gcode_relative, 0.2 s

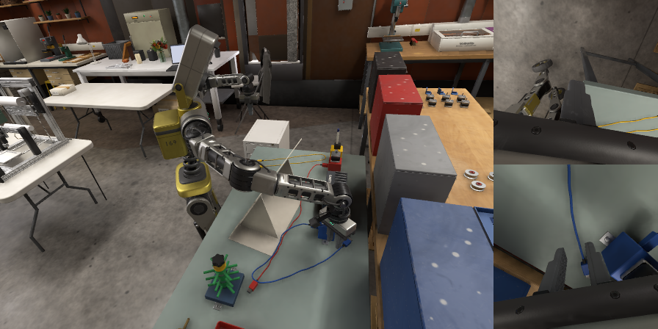R 427 -606 962, 1 0 -100, -33 94 0, 27. L 379 329 1062, 0 0 -100, 84 -55 0, 0. Base. Camera 73 -1121 1719, 13 81 -57, 97 -23 -10

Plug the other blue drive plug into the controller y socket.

T1 G91 G1 X-7.0 Y-0.5 Z-3.1 A0.0 B0.0 C0.8 S26.9
